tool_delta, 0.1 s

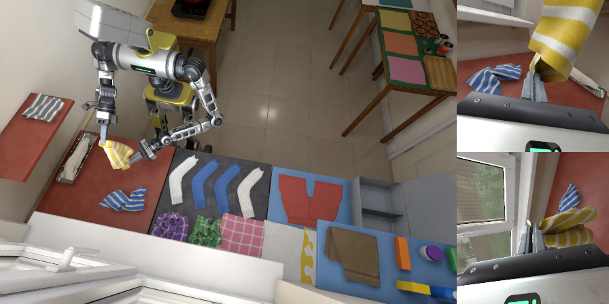R -524 849 463, -12 50 -86, -28 81 51, 4. L -480 1052 454, -81 18 -55, -56 0 83, 2. Base. Camera 1980, 2 90 44, 100 -2 0

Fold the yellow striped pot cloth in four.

R500500500500500500501 L500500500500500500498 B500500500
